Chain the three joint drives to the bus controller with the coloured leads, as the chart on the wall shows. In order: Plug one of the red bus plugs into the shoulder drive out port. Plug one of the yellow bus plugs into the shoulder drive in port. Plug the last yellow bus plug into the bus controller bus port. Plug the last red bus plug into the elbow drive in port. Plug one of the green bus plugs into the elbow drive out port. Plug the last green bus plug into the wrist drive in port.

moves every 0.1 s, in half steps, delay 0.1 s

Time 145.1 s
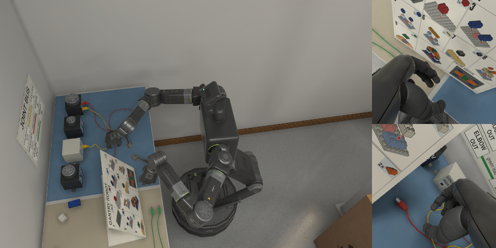C553 R408874497496597522405503469015t515526624i515567625m506544575r490541566l478539560e461844566 L457852442482576563527443577031t515476624i523430625m506430625r490459566l479461560e524822377

R488542495
R480568488
R476578486500498500500
R477580485
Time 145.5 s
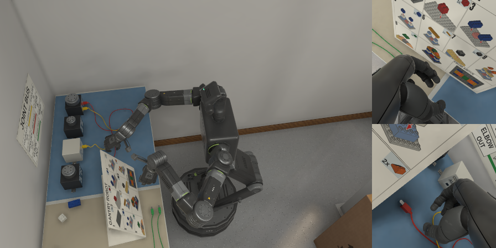C553 R405884495497597522405504469014t515527624i515567625m506544575r490541566l478539560e461847564 L457852443482576562527443577031t515476624i523430625m506430625r490459566l479461560e524822377

R480574488
R488560489
R494546490
R501536489e507526484
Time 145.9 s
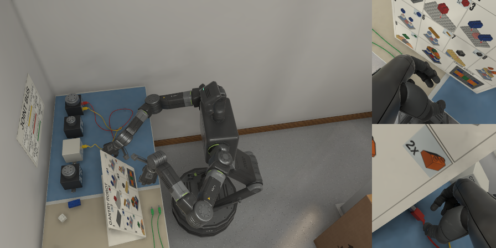C553 R401898492497597522405504469014t515527624i515567625m506544575r490541566l478539560e462853560 L457852442482576562527443577031t515476624i523430625m506430625r490459566l479461560e524822377

R502530490
R502526493
R502524493
R502516496
